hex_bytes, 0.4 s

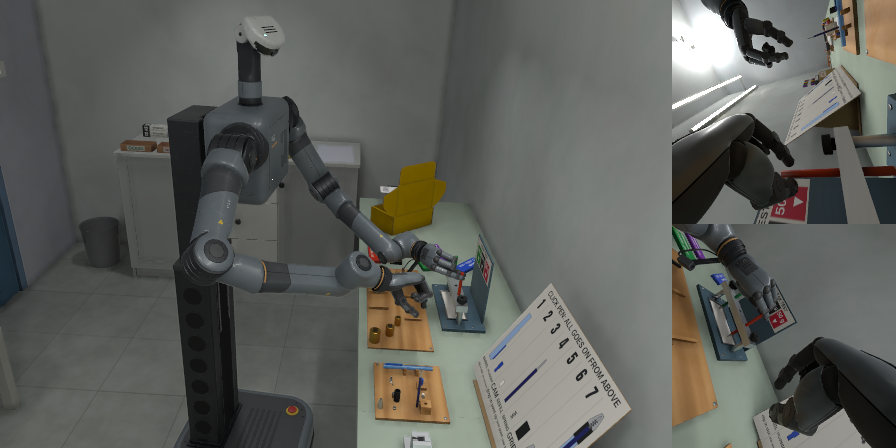R 242 747 1159, 52 85 -12, 75 -39 53, 8, tips 16 29 124, 25 63 125, 6 44 75, -13 40 67. L 388 754 1355, 90 21 -39, 26 47 84, 5, tips 16 -31 124, 25 -61 125, 6 -44 67, -13 -42 60. Base. Camera 897, 2 41 91, 100 -4 0

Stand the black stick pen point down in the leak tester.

800800800800800800EA68008008008008008008008008008008008007ED7FA7E4800800800F0680C7ED80080280E7FF8007F483A80280C82A800800800
